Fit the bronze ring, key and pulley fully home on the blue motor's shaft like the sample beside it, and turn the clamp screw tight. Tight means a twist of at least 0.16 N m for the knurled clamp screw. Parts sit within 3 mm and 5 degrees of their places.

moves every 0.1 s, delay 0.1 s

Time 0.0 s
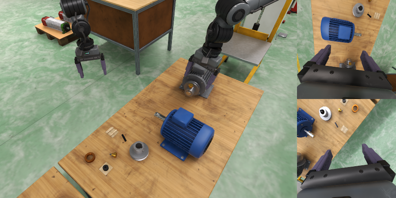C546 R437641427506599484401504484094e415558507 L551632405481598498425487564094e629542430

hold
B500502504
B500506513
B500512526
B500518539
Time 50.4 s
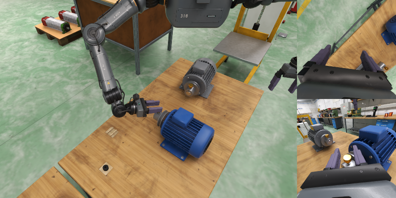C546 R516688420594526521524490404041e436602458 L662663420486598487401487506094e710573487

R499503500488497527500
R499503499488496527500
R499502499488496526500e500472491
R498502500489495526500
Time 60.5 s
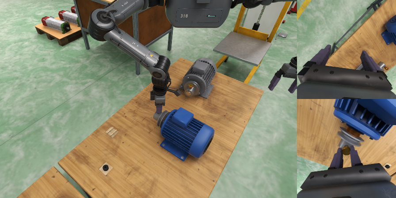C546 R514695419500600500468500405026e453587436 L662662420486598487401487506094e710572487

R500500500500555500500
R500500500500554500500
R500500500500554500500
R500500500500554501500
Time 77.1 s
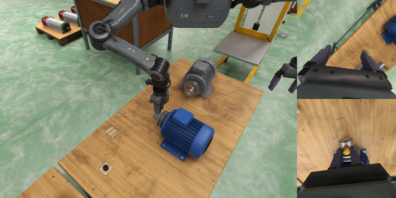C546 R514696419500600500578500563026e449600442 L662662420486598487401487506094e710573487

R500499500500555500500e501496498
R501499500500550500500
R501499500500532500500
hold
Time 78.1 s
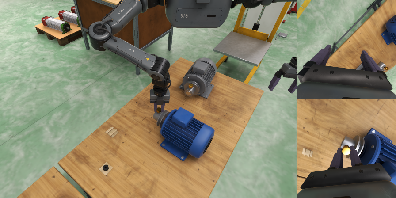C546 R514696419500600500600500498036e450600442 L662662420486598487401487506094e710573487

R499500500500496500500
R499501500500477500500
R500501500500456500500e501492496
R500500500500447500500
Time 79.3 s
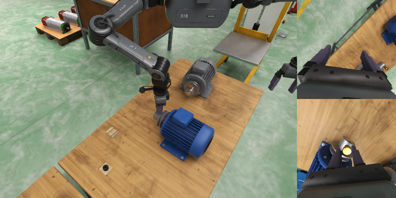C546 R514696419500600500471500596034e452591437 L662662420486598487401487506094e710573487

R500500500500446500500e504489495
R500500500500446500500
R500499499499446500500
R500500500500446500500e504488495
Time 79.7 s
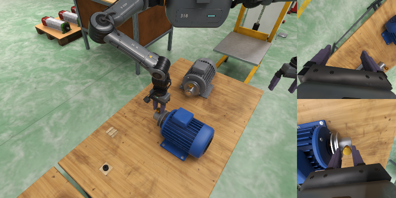C546 R514696419500600500410500544034e453587435 L662662420486598487401487506094e710573487

R500500500500446500500
R500500500500446500500
R500500501500445500500
R500500500500445500500
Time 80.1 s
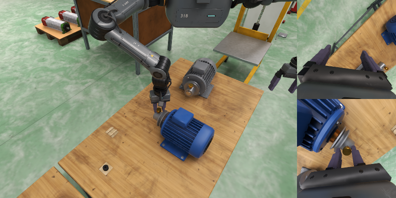C546 R514696419500600500411500454034e456583433 L662663420486598487401487506094e710573487

R500500499500446499500e500497500
R500500499500446500500
R499500501500446500500e499502501
R500499500500446500500
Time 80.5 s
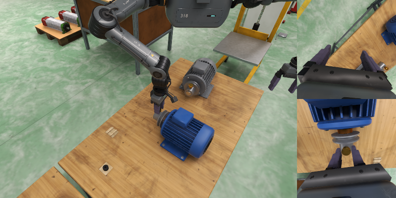C546 R514696419500600500464500407034e456582433 L662663420486598487401487506094e710573488

R499500501500446500500e499501501
R501500499500446500500e498502501
R500501500500449500500
R500500500500469500500
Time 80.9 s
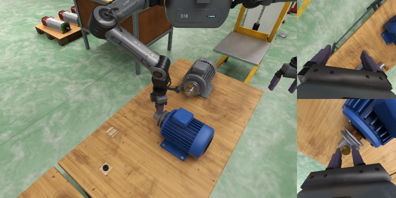C546 R514696419500600500543500410034e456581433 L662662420486598487401487506094e710573487

R500499500500489500500
hold
hold
R500500500500501500466
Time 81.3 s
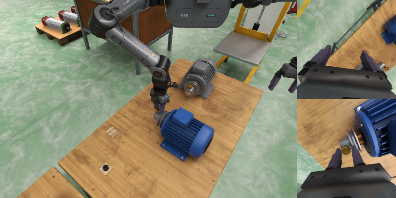C546 R514695419500600500559500419034e457581433 L662663420486598487401487506094e710573487

hold
hold
R500500500500504500500
R501500499500523500500
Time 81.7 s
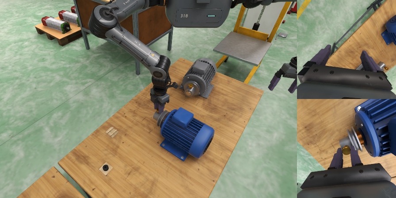C546 R514695419500600500557500418026e456581433 L662663420486598487401487506094e710573487

R501500499500543500500
R500500499500552500500
R500500499500554500500
R500500500500554500500e495508504
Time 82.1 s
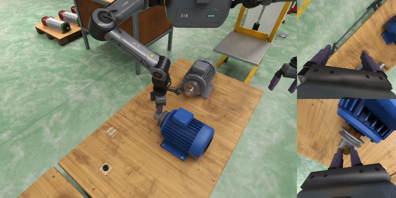C546 R514696419500600500488500401026e454586435 L662662420486598487401487506094e710573487

R500500500499554500500 Le500498500
R500500500499554500500
R500500500500552500500
R500500500500539500500
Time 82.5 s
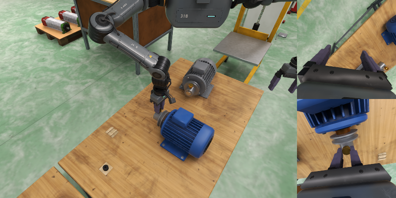C546 R514696419500600500420500440026e452590437 L662662420486598487401487506094e710573487

R500500500500525500500
R500500500500519500500
R500500500500518500500
R500500500500518500500
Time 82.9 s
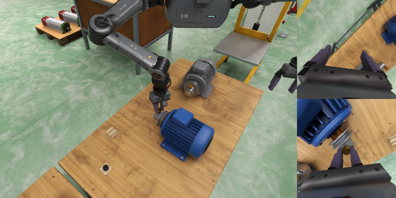C546 R514696419500600500404500470026e452592438 L662662420486598487401487506094e710573487

R500500500500521500500
R500500500500533500500e499501501
R500500500500546500500
R500500500500553500500
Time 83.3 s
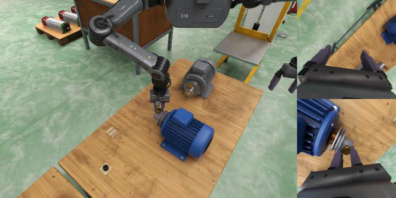C546 R514696419500600500405500530026e451593438 L662662420486598487401487506094e710573487

R500500500500552500500
R500500500500539500500
R500500500500525500500
R500500500500519500500
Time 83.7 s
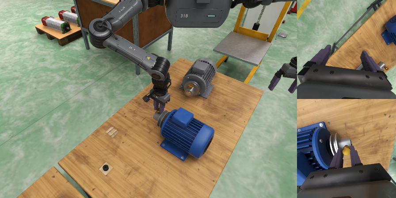C546 R514696419500600500433500574026e450597440 L662662420486598487401487506094e710573487

R500500500500518500500
R500500500500518500500
R500500500500520499500
R500500500500533499500e500501501
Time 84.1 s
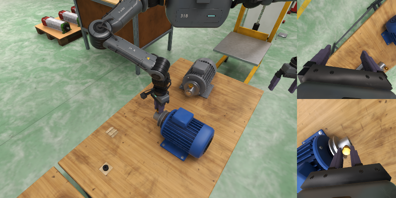C546 R514696419501600500459500591026e450598441 L662662420486598487401487506094e710573487

R500500500500544500500
R500500500500538500500
R500500500500496500500
hold
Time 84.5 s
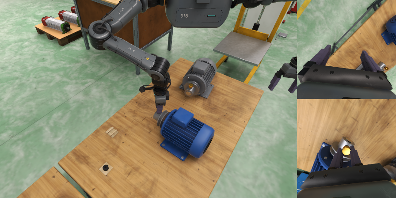C546 R514696419500600500482500598026e450599441 L662662420486598487401487506094e710573487

hold
hold
hold
R500500500500521500500
R500500500500543500500e499504502
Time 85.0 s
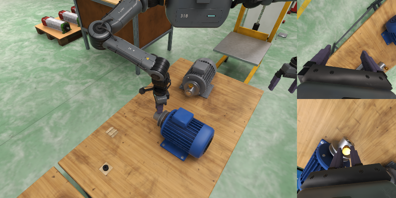C546 R514696419500600500494500600026e450599441 L662662420486598487401487506094e710573487

R500500500500552500500e500500500
R500500500500550500500e501496498
R500500500500532500500
hold
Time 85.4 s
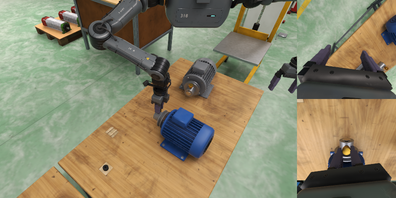C546 R514696419500600500556500583026e450599441 L662662420486598487401487506094e710573487

R500500500500503500500
hold
hold
R500500500500501500522
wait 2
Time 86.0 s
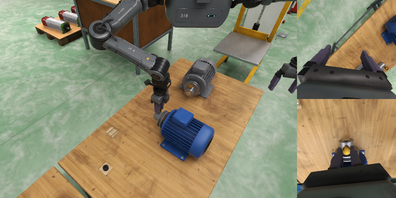C546 R514696419500600500557500582026e450599441 L662662420486598487401487506094e710573487

hold
hold
hold
R500499500
R500496500
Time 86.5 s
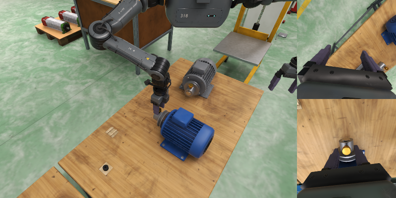C546 R514696419500600500557500582048e450599441 L662662420486598487401487506094e710573487

R500492500500499500500
R500486502500497500500e498486497
R499479506500494500500e497475495
R498475510500490500500e496470496
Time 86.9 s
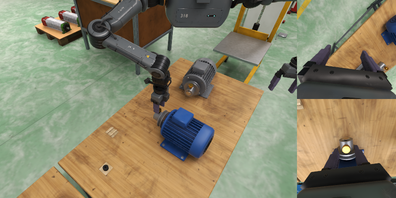C546 R514691420500600499555500584048e449593440 L662662420486598487401487506094e710573487

R497474513500487500500e495472499
R498476514500486500500e495474500
R498481514501487500500e498479500
R498486510501490500500e498485501
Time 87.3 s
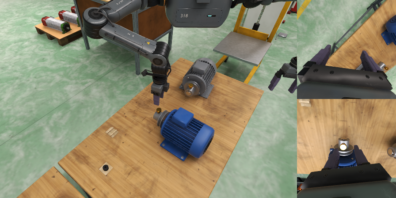C546 R513680426500600499538501593048e447582440 L662663420486598487401487506094e710573487

R499491506500494500500
hold
hold
hold
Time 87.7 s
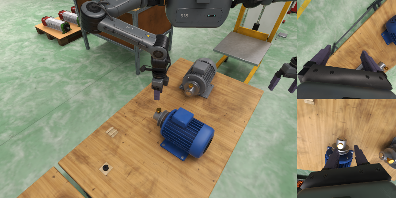C546 R513677428500600499530500595048e446580440 L662663420486598487401487506094e710573487

R500500500
hold
hold
hold
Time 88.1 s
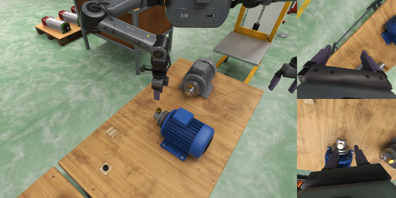C546 R513677428500600499531500595048e446580440 L662662420486598487401487506094e710573487

hold
hold
hold
hold
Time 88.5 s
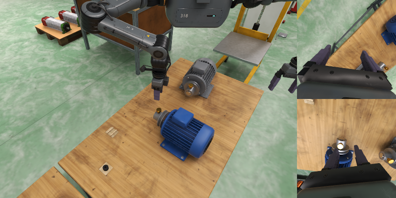C546 R513677428500600499531500595048e446580440 L662662420486598487401487506094e710573487

done
